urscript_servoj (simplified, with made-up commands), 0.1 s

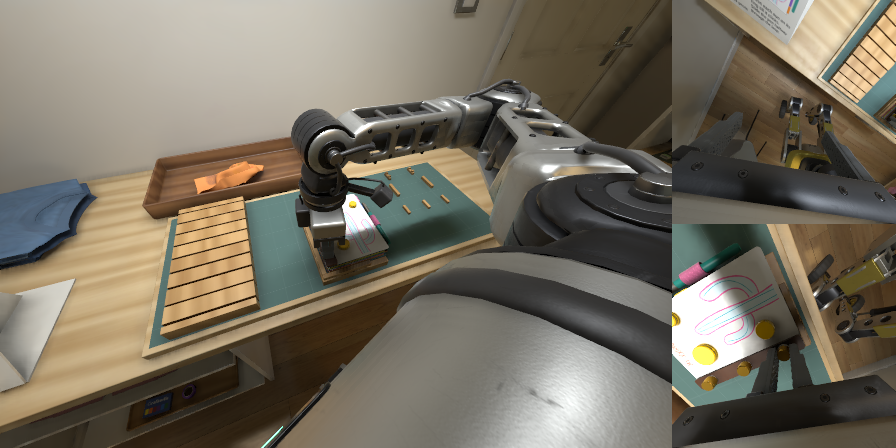R joints 77 63 -80 137 -94 94 -163, 300 -208 84, -1 0 -100, -83 55 1, 17. L joints 157 56 -115 111 135 -108 54, 298 248 364, 0 0 -100, 0 -100 0, 110. Torso joints 353. Base. Head -41 48. Camera 99 -52 425, 51 -45 -74, -66 -75 0
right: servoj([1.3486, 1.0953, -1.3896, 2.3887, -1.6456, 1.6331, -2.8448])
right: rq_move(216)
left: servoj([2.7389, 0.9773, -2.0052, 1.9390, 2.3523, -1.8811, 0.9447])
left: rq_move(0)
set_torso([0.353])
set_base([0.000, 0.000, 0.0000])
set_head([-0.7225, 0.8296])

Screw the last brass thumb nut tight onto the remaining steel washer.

right: servoj([1.3295, 1.0972, -1.3730, 2.3902, -1.6522, 1.6359, -2.4373])
right: rq_move(255)
set_base([0.000, 0.000, 0.0004])
